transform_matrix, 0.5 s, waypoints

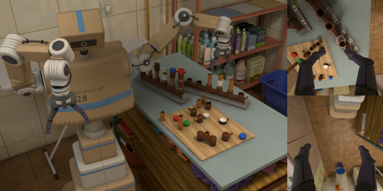R 383 -144 1116, 0 0 -100, 0 100 0, 126, tips 0 -74 146, 0 74 147. L 36 728 990, -1 -2 -100, 3 100 -3, 50, tips 0 33 146, 0 -33 147. Base. Camera 1363 -180 1826, -80 28 -53, 35 94 -4
right matrix: -1.000 -0.001 -0.003 0.383 -0.001 1.000 -0.002 -0.144 0.003 -0.002 -1.000 1.116; gripper: 0.126; thumb: 0.000 -0.074 0.146; index: 0.000 0.074 0.147
left matrix: -0.999 0.033 -0.012 0.036 0.033 0.999 -0.025 0.728 0.012 -0.025 -1.000 0.990; gripper: 0.050; thumb: 0.000 0.033 0.146; index: 0.000 -0.033 0.147
base: 0.000 0.000 0.000

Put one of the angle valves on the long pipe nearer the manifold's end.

right matrix: -1.000 -0.001 -0.002 0.383 -0.001 1.000 -0.001 -0.144 0.002 -0.001 -1.000 1.116
left matrix: -0.833 -0.553 -0.005 0.091 -0.553 0.833 -0.012 0.609 0.011 -0.007 -1.000 0.957; index: 0.000 -0.034 0.146
